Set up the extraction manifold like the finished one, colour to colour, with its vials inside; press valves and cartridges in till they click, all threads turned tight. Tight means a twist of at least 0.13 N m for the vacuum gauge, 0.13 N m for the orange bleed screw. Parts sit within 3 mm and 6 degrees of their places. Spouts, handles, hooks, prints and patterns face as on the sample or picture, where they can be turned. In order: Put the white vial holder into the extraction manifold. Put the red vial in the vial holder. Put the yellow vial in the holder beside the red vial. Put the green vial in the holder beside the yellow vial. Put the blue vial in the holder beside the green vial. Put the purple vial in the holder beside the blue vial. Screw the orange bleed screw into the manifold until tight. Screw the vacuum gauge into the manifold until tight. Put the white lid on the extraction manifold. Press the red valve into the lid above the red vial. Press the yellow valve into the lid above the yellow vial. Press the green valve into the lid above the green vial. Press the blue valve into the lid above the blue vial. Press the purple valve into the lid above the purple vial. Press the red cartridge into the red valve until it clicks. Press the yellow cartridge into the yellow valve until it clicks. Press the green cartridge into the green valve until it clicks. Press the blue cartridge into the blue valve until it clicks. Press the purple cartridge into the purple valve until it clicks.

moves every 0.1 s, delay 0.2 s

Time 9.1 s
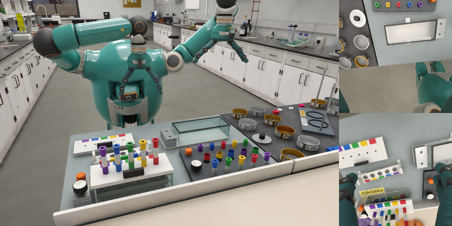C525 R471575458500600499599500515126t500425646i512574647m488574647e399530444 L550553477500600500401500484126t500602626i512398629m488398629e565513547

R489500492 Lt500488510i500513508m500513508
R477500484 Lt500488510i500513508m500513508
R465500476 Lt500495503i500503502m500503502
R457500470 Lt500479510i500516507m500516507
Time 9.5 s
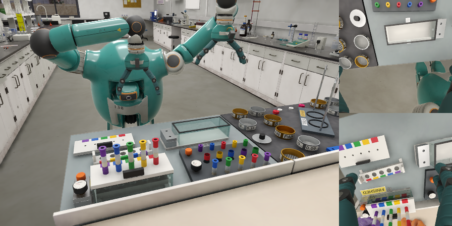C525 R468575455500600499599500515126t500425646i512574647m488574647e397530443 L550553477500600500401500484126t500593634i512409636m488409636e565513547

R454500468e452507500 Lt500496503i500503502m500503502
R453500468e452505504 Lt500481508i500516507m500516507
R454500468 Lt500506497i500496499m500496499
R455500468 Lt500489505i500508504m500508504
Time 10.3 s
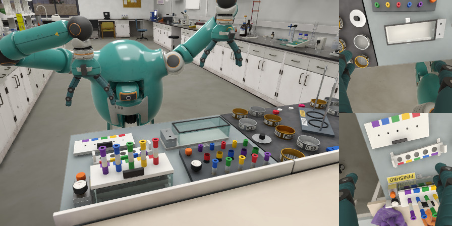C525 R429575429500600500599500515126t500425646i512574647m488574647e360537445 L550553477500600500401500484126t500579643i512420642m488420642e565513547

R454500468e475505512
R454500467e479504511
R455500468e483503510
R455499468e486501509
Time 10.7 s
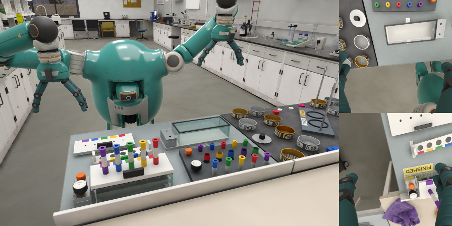C525 R408575415500600500599500515126t500425646i512574647m488574647e347539450 L550553477500600500401500484126t500585639i512416640m488416640e565513547

R456501469
R464500474
R476501483
R487500490
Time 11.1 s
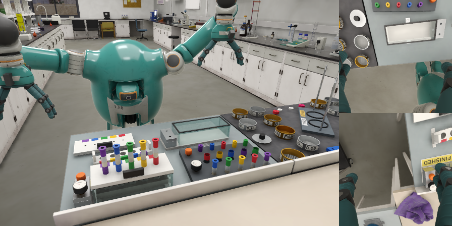C525 R389575401500600500599500515126t500425646i512574647m488574647e341540454 L550553477500600500401500484126t500585639i512416640m488416640e565513547

R495500496
hold
hold
hold
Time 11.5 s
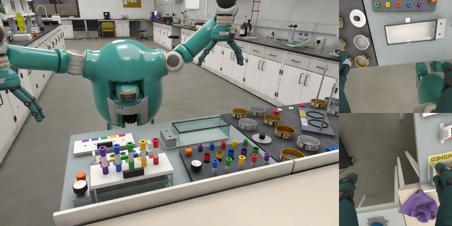C525 R384575398500600499599500515126t500425646i512574647m488574647e340541455 L550553477500600500401500484126t500585639i512416640m488416640e565513547

hold
L501501500
L502502499499499501500
L503504499498499501500e508511500
L504505498497499501500e511514500
L504506497497498502500e512515499
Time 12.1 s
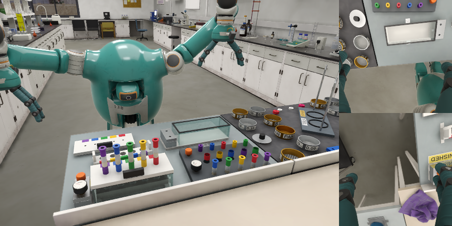C525 R384575398500600499599500515126t500425646i512574647m488574647e340541455 L550553476499600499401499483126t500585639i512416640m488416640e565513548

R500499500 L503507496497498502500e512516498
L502509494497499502500e513519495
L501509491496499502500e514520493
L499509489495499501500e514521490
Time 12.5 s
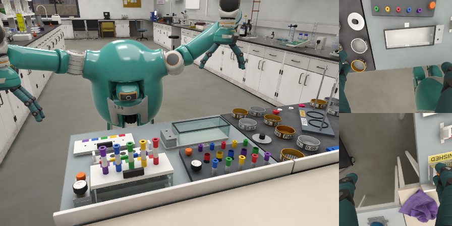C525 R384575398500600499599500515126t500425646i512574647m488574647e340541454 L552557474496600494402495481126t500585639i512416640m488416640e572522546

L495510487495500501500e514522486
L492510484495501501500e513523481
L488508481495502501500e511522477
L484507479494502500500e509520473
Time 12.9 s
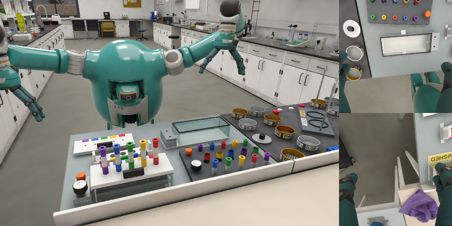C525 R384575398500600499599500515126t500425646i512574647m488574647e340541454 L550561470495599488402492481126t500585639i512416640m488416640e576529543

L479504476493503499500e506518469
L475502475493504499500e503515465
L468499473493505498500e499510460
L462498472493504498500e494506455
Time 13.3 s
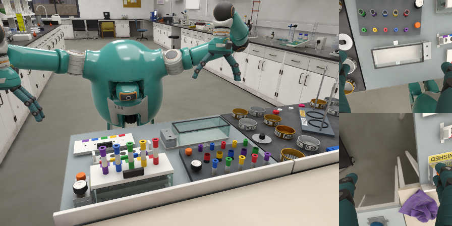C525 R384575398500600499599500515126t500425646i512574647m488574647e340541454 L542563460494598479401491486126t500585639i512416640m488416640e580539531

L455498470494504499500e489503451
L449502469496503501500e483500448
L446507470499501503500e478497449
L445513472503498505500e474497451
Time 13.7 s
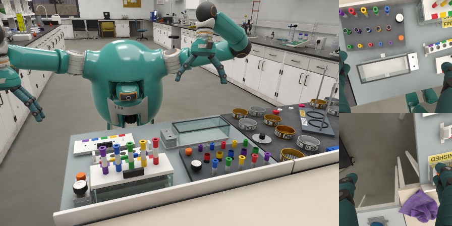C525 R384575398500600499599500515126t500425646i512574647m488574647e341541454 L522563445495595470401492493126t500585639i512416640m488416640e576542505

L445520475507496505500e470499452
L446524479509496505500e468503455
L448527483510495504500e467503460
L451529486509493502500e465503464
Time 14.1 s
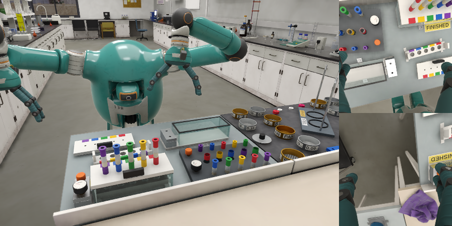C525 R384575398500600499599500515126t500425646i512574647m488574647e341541454 L501569435490597477401488489126t500585639i512416640m488416640e566541489

L453529490508493501500e464503468
L456529493508494500500e465503472
L460527496507494499500e466500477
L464526498506494498500e467501480
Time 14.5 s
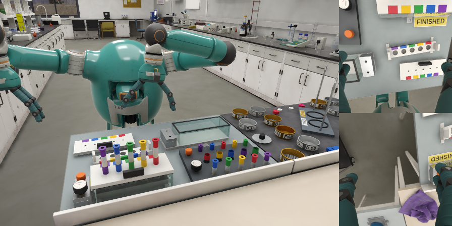C525 R384575398500600499599500515126t500425646i512574647m488574647e341541454 L479582430490599490403488478126t500585639i512416640m488416640e551542473

L468523499504494497500e469503483
L472522500503495497500e472503486
L477519501502496497500e477501490
L482517502502496497500e480502492
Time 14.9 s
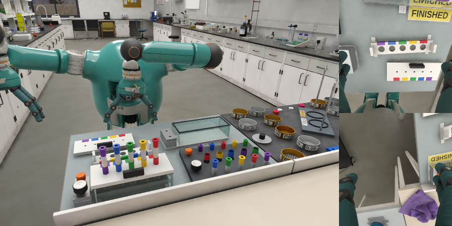C525 R384575398500600499599500515126t500425646i512574647m488574647e340541455 L463594429495600498406495467126t500585639i512416640m488416640e533543462

L485512501501497498500e483500494
L488509501501498498500e486498496
L493507501
L496502501
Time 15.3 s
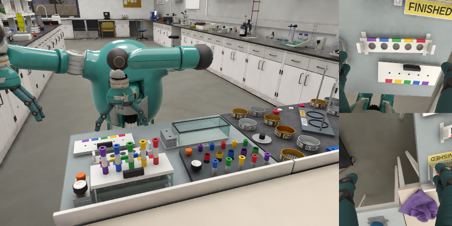C525 R384575398500600499599500515126t500425646i512574647m488574647e340541454 L457600430499600500407499463126t500585639i512416640m488416640e527543460

hold
L500500500500500500500
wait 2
L500507500
L500515500
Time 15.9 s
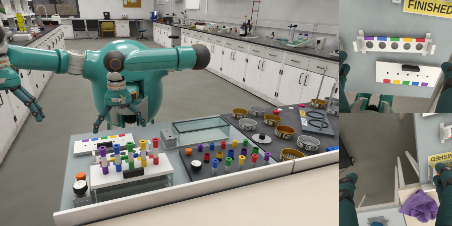C525 R384575398500600499599500515126t500425646i512574647m488574647e340541454 L455601430500600500407500463126t500585639i512416640m488416640e524543459

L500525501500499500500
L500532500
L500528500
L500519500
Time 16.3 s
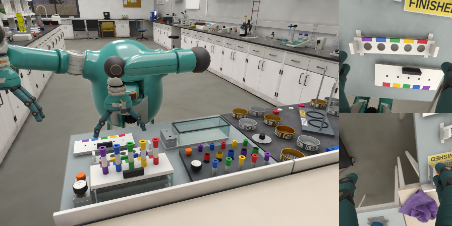C525 R384575398500600499599500515126t500425646i512574647m488574647e340541454 L455607430500600500407500462126t500585639i512416640m488416640e525546458

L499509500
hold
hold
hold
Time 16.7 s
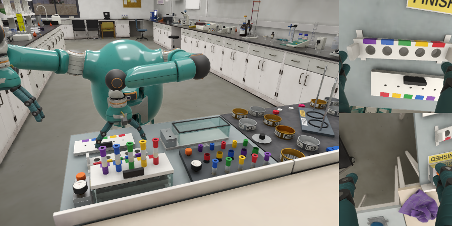C525 R384575398500600499599500515126t500425646i512574647m488574647e340541454 L455616430500600500408500462126t500585639i512416640m488416640e524551458

hold
L500502498
L498504495
L496509492
L496513491500500499500
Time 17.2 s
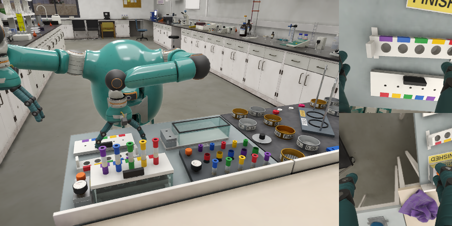C525 R384575398500600499599500515126t500425646i512574647m488574647e340541454 L455616430500600500408500462126t500585639i512416640m488416640e524551457

L497517494
L498517497
L500514499500500500500
L501509500
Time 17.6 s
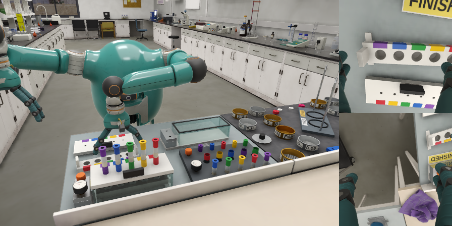C525 R384575398500600499599500515126t500425646i512574647m488574647e340541454 L454622427501600500408501462126t500585639i512416640m488416640e521555456

L500504500
hold
hold
hold
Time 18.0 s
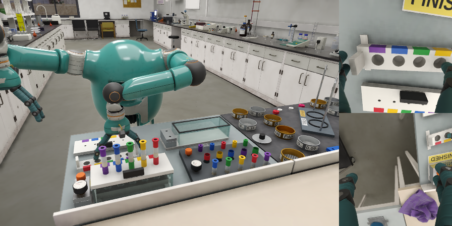C525 R384575398500600499599500515126t500425646i512574647m488574647e340541454 L454626427501600500408501462126t500585639i512416640m488416640e521557456

Lt500508494i500492494m500492494
Lt500517486i500482488m500482488
hold
Lt500509492
hold
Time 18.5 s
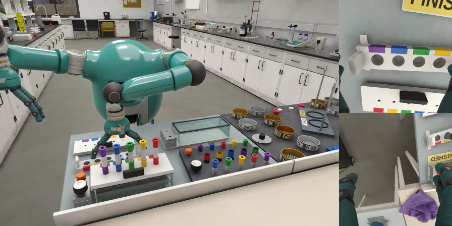C525 R384575398500600499599500515126t500425646i512574647m488574647e340541454 L454626427501600500408501462126t500599628i512402631m488402631e521557456

hold
L500499500
L500497500
L500493500
L500488500
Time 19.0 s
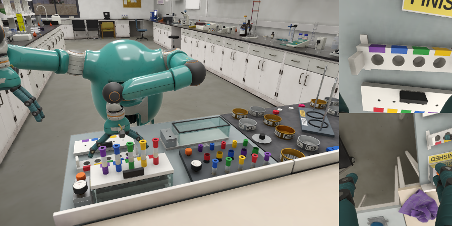C525 R384575398500600499599500515126t500425646i512574647m488574647e340541454 L454625427501600500408501462126t500602626i512400630m488400630e521557456

L501480501
L503471502
L509466504
L518464509
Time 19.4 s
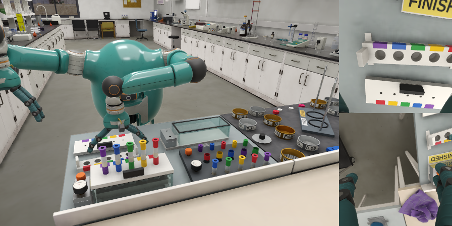C525 R384575398500600499599500515126t500425646i512574647m488574647e340541454 L454619427501600500408501462126t500602626i512400630m488400630e521554456

L527470514500498499500
L534480517500495500500e532484515
L536489518500486500500
L536495518501474500500
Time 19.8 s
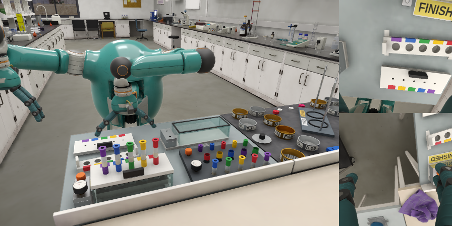C525 R384575398500600499599500515126t500425646i512574647m488574647e340541454 L463605432501600500408501460126t500602626i512400630m488400630e529546460

L533499517501466500500
L529499515500464499500
L526499513500464499500
L524499512500464500500
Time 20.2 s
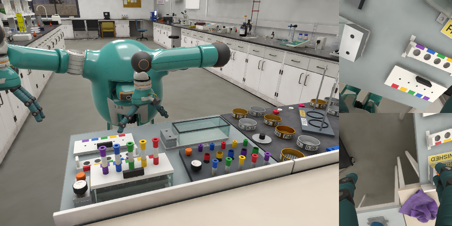C525 R384575398500600499599500515126t500425646i512574647m488574647e340541455 L479603440501600500437500423126t500602626i512400630m488400630e547542470

L523500512501463500500e520494518
L523500511501463500500e517492518
L521499510500464500500
L521498511500464500500
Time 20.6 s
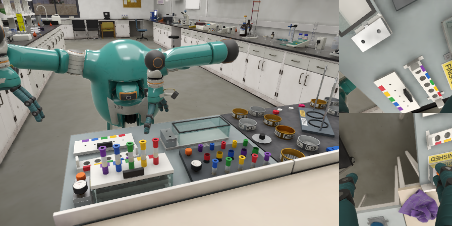C525 R384575398500600499599500515126t500425646i512574647m488574647e340541455 L488603445501600500480501402126t500602626i512400630m488400630e554540476

L521499511500464500500
L521500510500463500500
L521499510500463499500
L521499511500464499500
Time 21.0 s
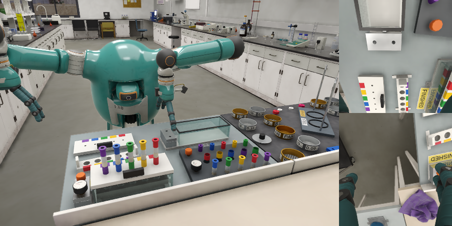C525 R384575398500600499599500515126t500425646i512574647m488574647e340541455 L497602449500600500534500406126t500602626i512400630m488400630e562538484

L521499511500464500500e514495523
L522499511500464500500e513494524
L522499511500464500500
L523499512500463500500
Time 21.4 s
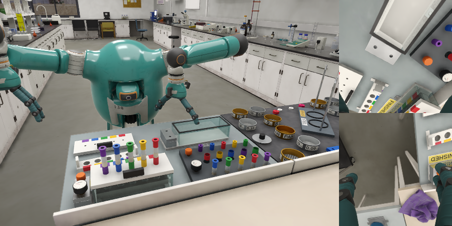C525 R384575398500600499599500515126t500425646i512574647m488574647e340541454 L507602454501600500578499438126t500602626i512400630m488400630e568537493

L525499513500463500500
L527499514500464500500
L530500515500465500500
L534501517500466500500
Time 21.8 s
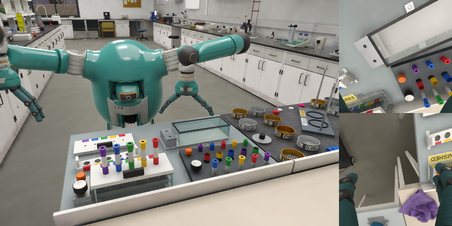C525 R384575398500600499599500515126t500425646i512574647m488574647e340541454 L517601460501600500599499488126t500602626i512400630m488400630e574536505

L531504516500475500500
L523507512500488499500
L514506507
L506503502
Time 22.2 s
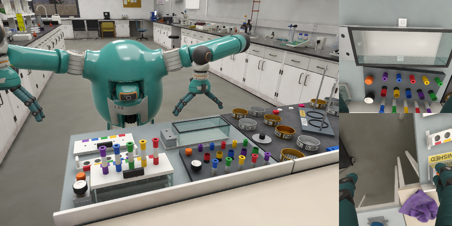C525 R384575398500600499599500515126t500425646i512574647m488574647e340541454 L530602466500600500595500530126t500602626i512400630m488400630e579538521

L501501500
hold
hold
L492501496t500492508i500510506m500510506
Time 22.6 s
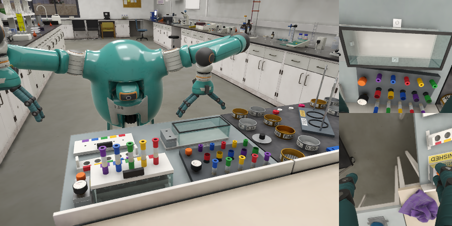C525 R384575398500600499599500515126t500425646i512574647m488574647e340541454 L533604467501600500595499531126t500602626i512400630m488400630e580539525

L483501492500502500500t500488510i500513508m500513508
L471502485500512500500t500488509i500513508m500513508e492496466
L462503480500524501500t500492506i500504502m500504502e486494456
L460504480501532501500t500495504i500504503m500504503e484498454
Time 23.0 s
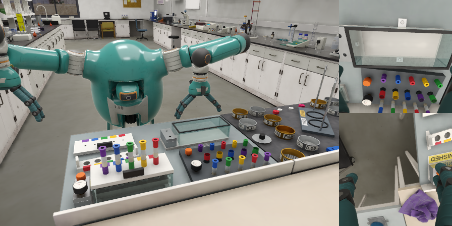C525 R384575398500600499599500515126t500425646i512574647m488574647e340541455 L528604465501600500596499528126t500593633i512410636m488410636e579539520

L463504482501535500500t500499501i500500501m500500501e482499457
L467502483500535500500t500494503i500505503m500505503e482500463
L469502485500536500500t500498501i500502501m500502501
L471503486500536501500t500491504i500507503m500507503
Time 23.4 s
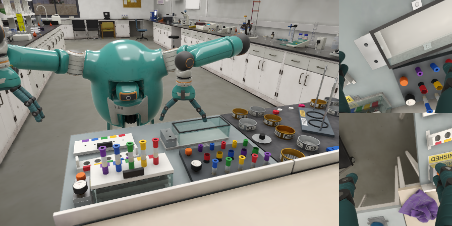C525 R384575398500600499599500515126t500425646i512574647m488574647e341541454 L510606456501600500596499473126t500587638i512414639m488414639e570537497

L472502486500536501500t500484507i500512505m500512505
L473502487500536500500t500479508i500516506m500516506
L474502487500536500500t500507497i500495498m500495498e481503476
L475502487500536500500t500515494e481503478
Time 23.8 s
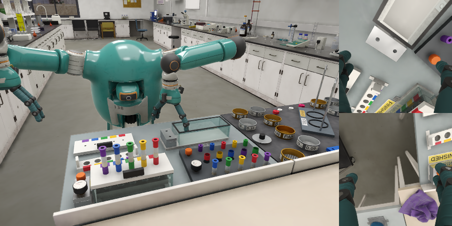C525 R384575398500600499599500515126t500425646i512574647m488574647e341541454 L499606450501600501573500432126t500574644i512423643m488423643e564539487

L475502487500536501500e480504479
L474503487500536501500e480505480
L474502487500536500500e478505480
L474502487500536500500e477505480
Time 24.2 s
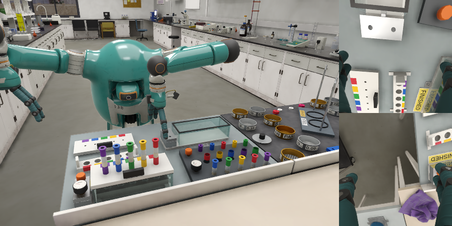C525 R384575398500600499599500515126t500425646i512574647m488574647e340541455 L488607445501600501528501404126t500585640i512417641m488417641e555540477

L474502487500536500500
L473502487500536501500
L472503486500536501500
L471503485499536500500
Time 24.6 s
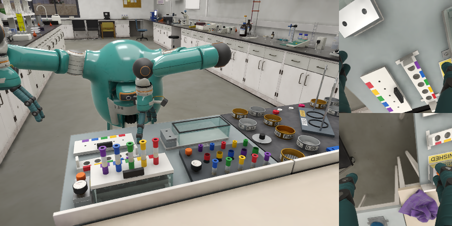C525 R384575398500600499599500515126t500425646i512574647m488574647e341541454 L476608439501600501474501403126t500586639i512416640m488416640e545543468

L469503485499537500500
L465503483500536501500
L462504481500534501500
L458508479500527500500
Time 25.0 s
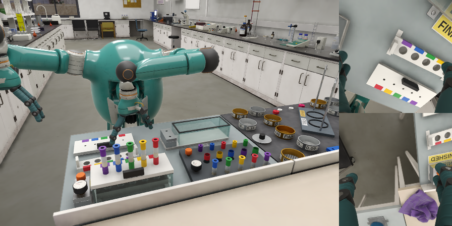C525 R384575398500600499599500515126t500425646i512574647m488574647e341541454 L463610432501600500427501431126t500586639i512416640m488416640e533546461

L458512479500519500500
L470515486500510500500
L484515492
L495509497499500501500
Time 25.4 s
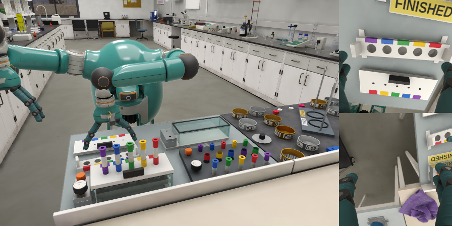C525 R384575398500600499599500515126t500425646i512574647m488574647e341541454 L445614424502600501408502462126t500586639i512416640m488416640e514551455

L499503499
hold
hold
L501503501
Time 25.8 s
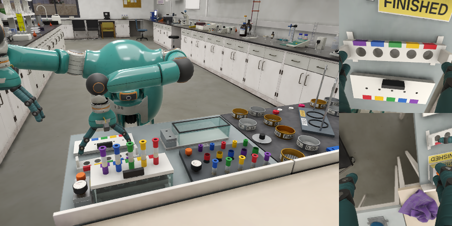C525 R384575398500600499599500515126t500425646i512574647m488574647e341541454 L443617422501600500407501462126t500586639i512416640m488416640e509554455

L503508501
L503515500e502504500
L502519500499500500500
L500517500
L500512500
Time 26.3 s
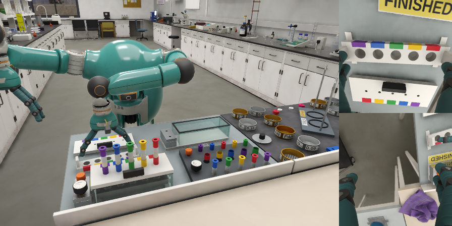C525 R384575398500600499599500515126t500425646i512574647m488574647e340541455 L444620422501600500407501462126t500586639i512416640m488416640e510555455

L500506500
L500502500
hold
hold
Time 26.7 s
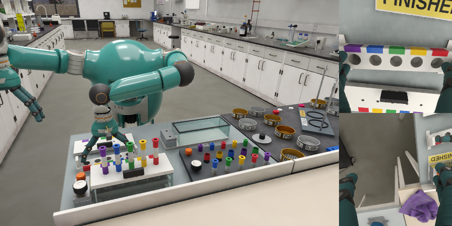C525 R384575398500600499599500515126t500425646i512574647m488574647e340541455 L444626422501600500407501462126t500586639i512416640m488416640e510557454

Lt500507495i500493495m500493495
Lt500515487i500483489m500483489
Lt500515487i500483489m500483489
hold
L500500500500499500500t500513489i500488491m500488491
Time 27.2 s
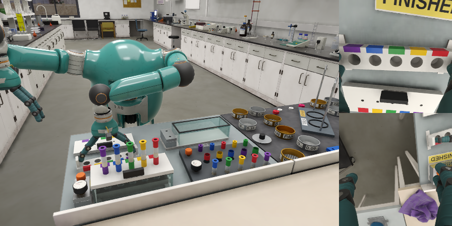C525 R384575398500600499599500515126t500425646i512574647m488574647e340541455 L444626422501600500407501462126t500592634i512408636m488408636e510557454

Lt500515487i500486489m500486489
Lt500518485i500485487m500485487
Lt500520484i500483486m500483486
Lt500522481i500482484m500482484
Lt500524479i500480482m500480482
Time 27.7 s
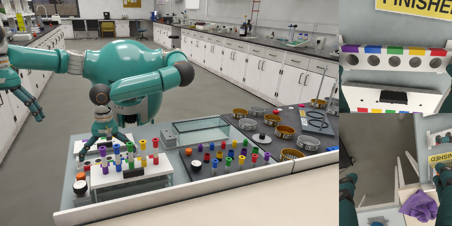C525 R384575398500600499599500515126t500425646i512574647m488574647e340541455 L444626422501600499408500462126t500590633i512407635m488407635e510557454

Lt500526477i500479480m500479480
Lt500529474i500478478m500478478
L500499500t500530471i500477475m500476475
L500497500t500531469i500475473m500475473
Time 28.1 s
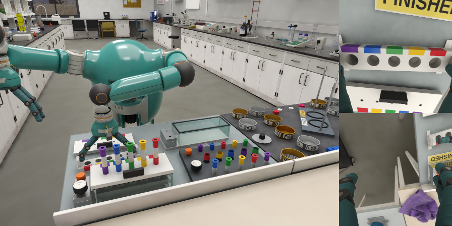C525 R384575398500600499599500515126t500425646i512574647m488574647e340541455 L444626422501600499408500462126t500590634i512407637m488407637e510557454

L500493500t500533466i500474471m500474471
L500488500t500534463i500473469m500473469
L502480501t500535462i500472467m500472467
L506472503t500536460i500473467m500472467
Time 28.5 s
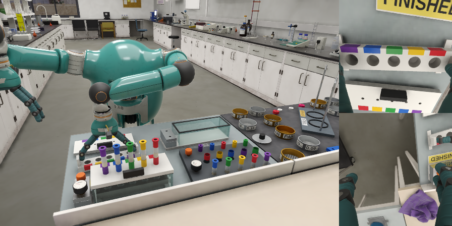C525 R384575398500600499599500515126t500425646i512574647m488574647e340541455 L444624422501600500408501462126t500589634i512406636m488406636e510557454

L513469507t500537461i500474469m500474469
L523471511t500537461i500475470m500475469
L531478515t500537462i500476471m500476471
L536485518t500537462i500477472m500477472
